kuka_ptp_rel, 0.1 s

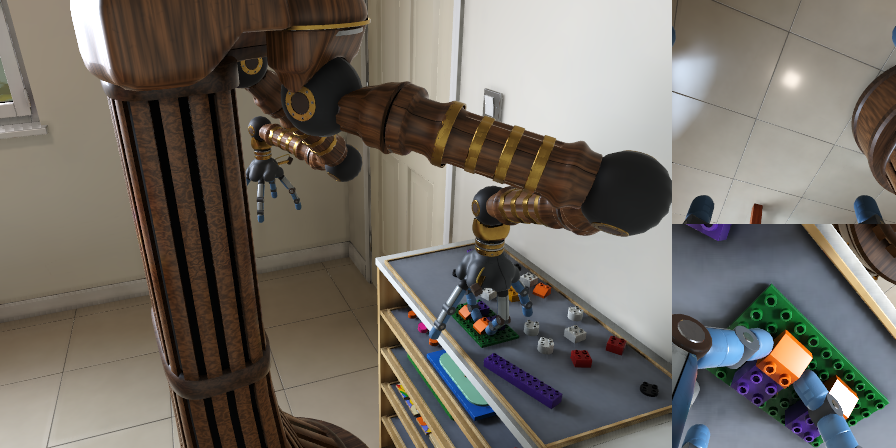R joints 55 80 -126 126 59 -70 -5, 457 -222 37, -1 -2 -100, 9 100 -2, 30, tips 0 -25 177, 124 0 174, 0 25 177, -116 0 177. L joints 10 43 92 104 -44 -99 38, 251 730 15, 0 0 -100, 86 -50 0, 195, tips 0 110 179, 110 0 179, 0 -110 179, -110 0 179. Torso joints 416. Base. Camera -238 -1031 767, 36 83 -42, 91 -41 -4

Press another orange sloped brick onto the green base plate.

R: PTP_REL {A1 0.13, A2 0.47, A3 0.53, A4 0.57, A5 0.56, A6 -0.32, A7 0.04}
R: GRIP(37.3)
R: SET_index({index_x 1.2, index_y 0.0, index_z -1.1})
R: SET_ring({ring_x -2.0, ring_y 0.0, ring_z -0.5})
